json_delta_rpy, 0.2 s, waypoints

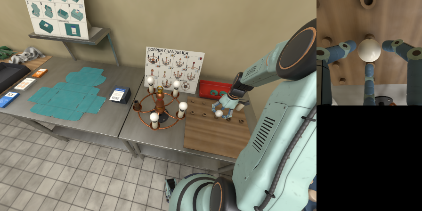R 411 -216 934, 0 0 -100, -67 74 0, 51, tips 0 -34 147, 29 17 146, -29 17 147. Base. Head -4 54. Camera 44 205 1547, 59 -4 -81, -7 -100 0

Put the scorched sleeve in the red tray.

{"arm": {"position": {"x": 0.4, "y": 6.5, "z": 40.7}, "rotation": {"roll": 0.1, "pitch": 0.2, "yaw": 0.0}, "grip": 0.39, "thumb": {"thumb_x": 0.0, "thumb_y": 0.1, "thumb_z": 0.0}, "index": {"index_x": -0.1, "index_y": -0.1, "index_z": 0.0}, "middle": {"middle_x": 0.1, "middle_y": -0.1, "middle_z": 0.0}}, "base": {"forward": -0.4, "left": 0.0, "turn_left": 0.0}}
